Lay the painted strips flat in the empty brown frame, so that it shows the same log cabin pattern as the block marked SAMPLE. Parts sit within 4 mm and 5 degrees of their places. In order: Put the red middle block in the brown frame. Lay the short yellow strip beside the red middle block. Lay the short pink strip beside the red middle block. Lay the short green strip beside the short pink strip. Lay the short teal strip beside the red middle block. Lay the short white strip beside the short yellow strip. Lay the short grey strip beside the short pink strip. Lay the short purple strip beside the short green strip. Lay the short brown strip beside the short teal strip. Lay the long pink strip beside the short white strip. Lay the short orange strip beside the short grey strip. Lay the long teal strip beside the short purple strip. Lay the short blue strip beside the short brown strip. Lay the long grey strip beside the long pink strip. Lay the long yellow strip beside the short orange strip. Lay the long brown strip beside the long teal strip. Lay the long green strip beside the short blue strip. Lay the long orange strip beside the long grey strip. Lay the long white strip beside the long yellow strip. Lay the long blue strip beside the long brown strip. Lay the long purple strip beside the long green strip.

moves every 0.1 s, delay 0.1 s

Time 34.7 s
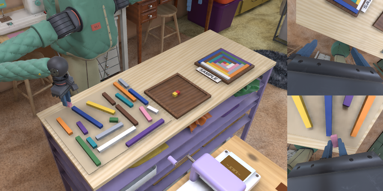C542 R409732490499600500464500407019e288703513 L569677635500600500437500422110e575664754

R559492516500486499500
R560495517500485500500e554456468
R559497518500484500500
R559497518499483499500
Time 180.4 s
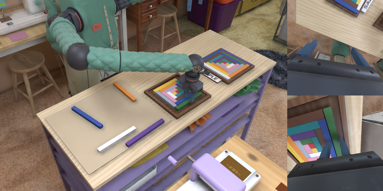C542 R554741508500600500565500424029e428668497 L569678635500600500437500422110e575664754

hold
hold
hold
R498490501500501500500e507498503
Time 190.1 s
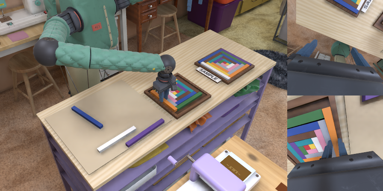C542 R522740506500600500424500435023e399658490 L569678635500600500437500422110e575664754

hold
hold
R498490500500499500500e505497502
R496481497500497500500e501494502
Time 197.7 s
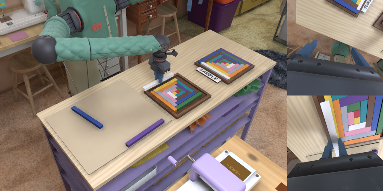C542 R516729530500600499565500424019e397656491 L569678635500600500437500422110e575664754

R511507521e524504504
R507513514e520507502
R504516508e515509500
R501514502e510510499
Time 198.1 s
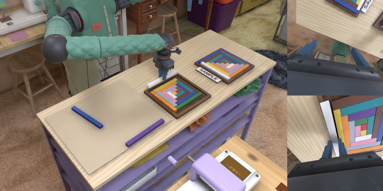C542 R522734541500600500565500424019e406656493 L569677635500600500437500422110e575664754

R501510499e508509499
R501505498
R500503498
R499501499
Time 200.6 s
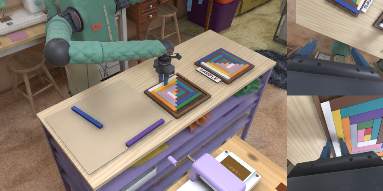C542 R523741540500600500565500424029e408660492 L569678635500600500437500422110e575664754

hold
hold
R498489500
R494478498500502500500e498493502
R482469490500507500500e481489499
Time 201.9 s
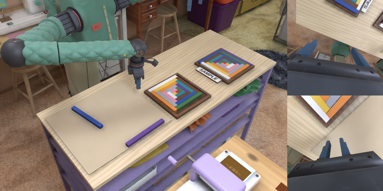C542 R487728516501600500515500401029e364659488 L569677635500600500437500422110e575664754

R445499466500527501500e446520506
R444499465500527501500e447524508
R444499465500526501500e448527510
R445499466500524500500e451525513
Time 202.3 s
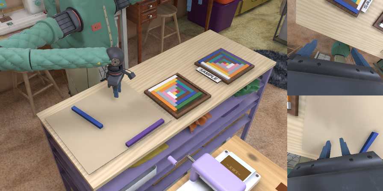C542 R463728500500600500473500404029e336669491 L569678635500600500437500422110e575664754

R445499466500522500500
R449499469500517501500
R454501472499513501500
R467504480499507501500
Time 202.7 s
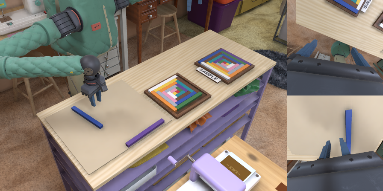C542 R442728487501600501446501416029e314682497 L569677635500600500437500422110e575664754

R481505489
R493502495
R498500499
hold
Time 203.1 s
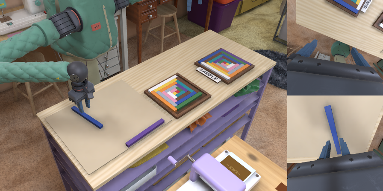C542 R430731478500600500438500421029e306688501 L569677635500600500437500422110e575664754

hold
hold
hold
R501498502
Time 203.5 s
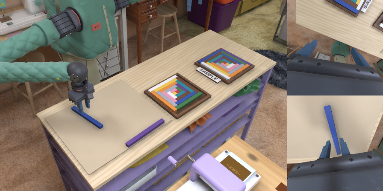C542 R430731478500600500439500421029e306688501 L569677635500600500437500422110e575664754

R501497503
hold
R500498502
hold
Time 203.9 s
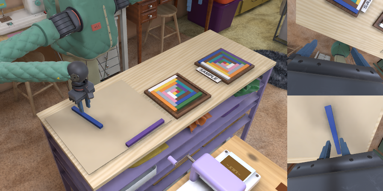C542 R430730479500600500439500421029e306688501 L569677635500600500437500422110e575664754

hold
R500509501
R500520501
R499522501
R500517501
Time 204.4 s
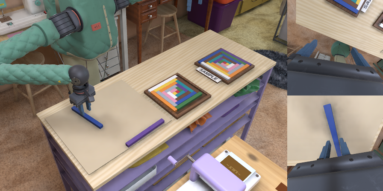C542 R430735479500600500439500421029e306689501 L569677635500600500437500422110e575664754

R500513502
R500508502
R500504502
R500501501
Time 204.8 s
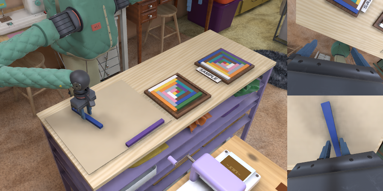C542 R430742479500600500439500421029e306690501 L569677635500600500437500422110e575664754

hold
hold
R499499502500501500488
hold
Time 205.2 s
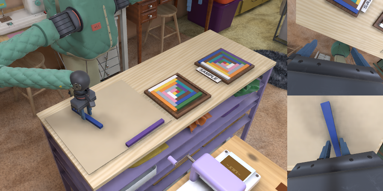C542 R430743479500600500438500421029e306690501 L569677635500600500437500422110e575664754

R500498501
hold
R500496501
R500489502
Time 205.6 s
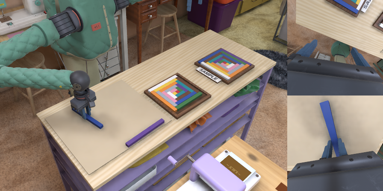C542 R430743479500600500438500422019e306691501 L569677635500600500437500422110e575664754

R500481502
R500478501e505490498
R500478501
R500485501
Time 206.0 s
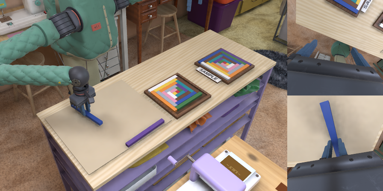C542 R430736479500600500438500422019e306689501 L569677635500600500437500422110e575664754

hold
hold
hold
hold
R508495505
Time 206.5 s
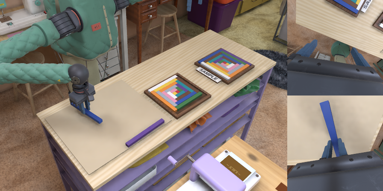C542 R430734479500600500438500422019e306688501 L569677635500600500437500422110e575664754

R518493510
R533490517
R544489522500501500500
R553490526500502500500e551464481
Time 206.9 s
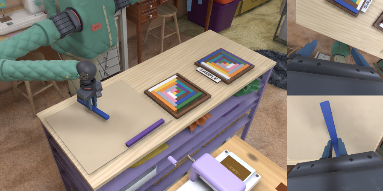C542 R441731484500600500438500422019e313683498 L569677635500600500437500422110e575664754

R555493527500503500500
R557494528500503500500
R556497528500503499500e562473487
R558498528500503499500e566474489
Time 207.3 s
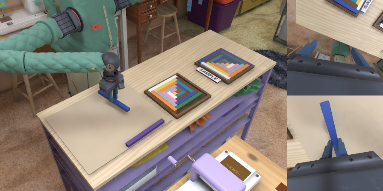C542 R465729495499600500434500424019e335669491 L569678635500600500437500422110e575664754

R557498528500503499500e567475493
R558498528500503499500
R557498528500504500500
R556499528500503500500e568486501
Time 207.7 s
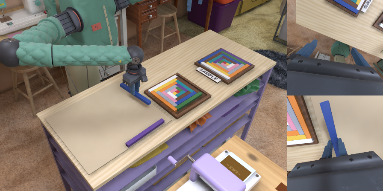C542 R490729508500600500431500428019e362658488 L569678635500600500437500422110e575664754

R557498528500503499500e568486505
R557498527500503499500e567491507
R557498527500503499500e568494510
R557498527500503499500e566496513
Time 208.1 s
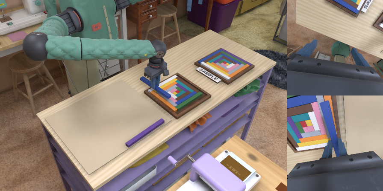C542 R512729518499600500428500431019e390652491 L569678635500600500437500422110e575664754

R556498526500503499500e565497516
R555498526500503499500
R553498526
R546499522499501499500e554505519
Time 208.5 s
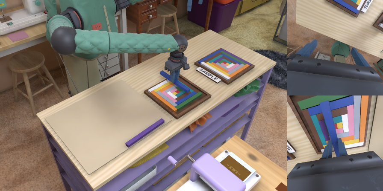C542 R537729531499600501425500434019e416649498 L569678635500600500437500422110e575664754

R539500518e547504519
R531502514500501499500
R524506512
R515512507
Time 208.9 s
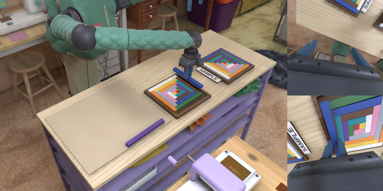C542 R556730540499600500424500435019e434650506 L569678635500600500437500422110e575664754

R508517504
R502515500
R498509498e507508501
R496505498
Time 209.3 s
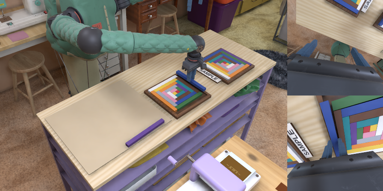C542 R559737542500600500424500435019e440654507 L569678635500600500437500422110e575664754

R496502499
R497502499
R498501499
hold
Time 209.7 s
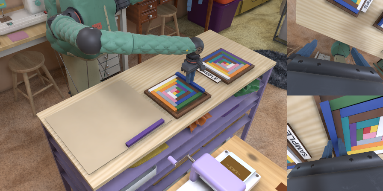C542 R559739541500600500424500435019e439654507 L569677635500600500437500422110e575664754

R499499500
hold
R499499500
R498499500
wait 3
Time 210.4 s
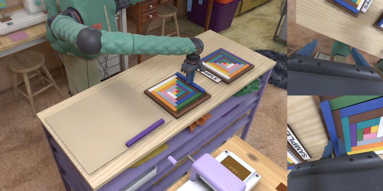C542 R559739541500600500424500435019e439655506 L569678635500600500437500422110e575664754

hold
R498498499
R498499498
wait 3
R498500499
R498501499
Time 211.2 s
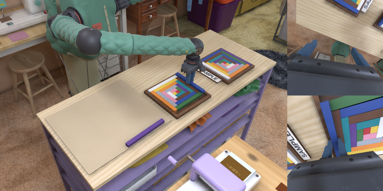C542 R559739541500600500424500435019e439655506 L569678635500600500437500422110e575664754

R498502499
R498502499
R498501500500500500510
R498500500
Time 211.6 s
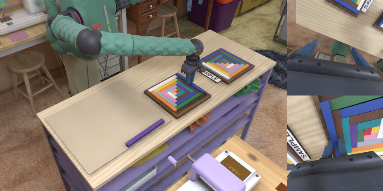C542 R559741541500600500424501435019e439656506 L569678635500600500437500422110e575664754

hold
hold
hold
hold
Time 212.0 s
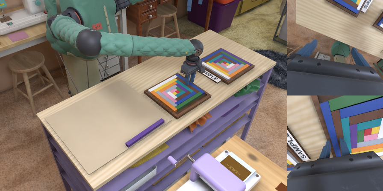C542 R558741540500600500424501435029e439656506 L569678635500600500437500422110e575664754

R498489499
R496478496500498500500
R488469485500491500500e490493497
R478467471500483500500e478494491
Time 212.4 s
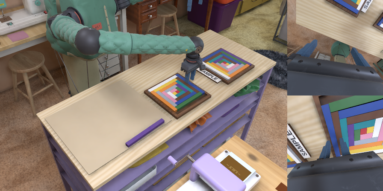C542 R558737540500600500425500434029e438654506 L569678635500600500437500422110e575664754

R468477458500477500500e469503484
R463491451500473500500e465514480
R463499449500471500500e465518480
R466499452500470500500e469517483
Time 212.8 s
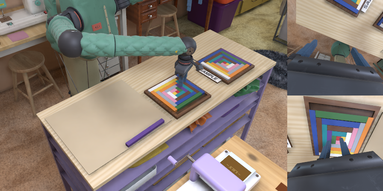C542 R544728520500600500454500411029e422653499 L569677635500600500437500422110e575664754

R466499454500470500500e470517485
R467498456500471500500e472515488
R468498456499471500500e474514490
R467498455499470500500e475513491
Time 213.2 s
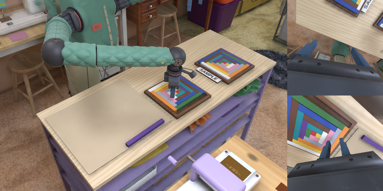C542 R531728500500600501497501400029e406659491 L569678635500600500437500422110e575664755

R465499453500470500500e474515491
R465499453500471500500e475515492
R464500451499471500500e475513494
R462500448499472500500e475513495
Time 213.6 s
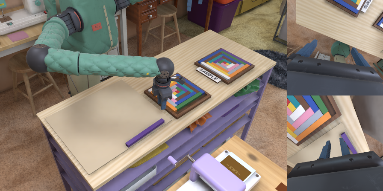C542 R517728479500600500541500409029e391664487 L569677635500600500437500422110e575664754

R465500452500477500500e481512496
R467501456500482501500
R477503470499491500500
R486505482499497500500
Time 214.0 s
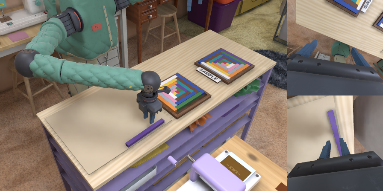C542 R504728461500600501566500425029e379668485 L569677635500600500437500422110e575664754

R494503493
hold
hold
hold
hold
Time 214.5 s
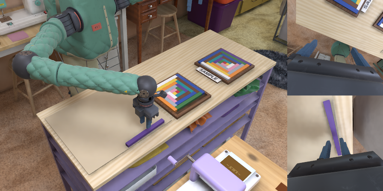C542 R500730455500600500568500426029e376670485 L569677635500600500437500422110e575664754

hold
R500499502
hold
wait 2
R500509501
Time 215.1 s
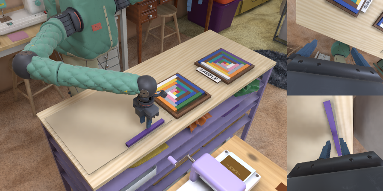C542 R500731456500600500568500426029e376670485 L569677635500600500437500422110e575664754

R500519501
R499522500e509510498
R499518500e509505499
R499513501e509505499
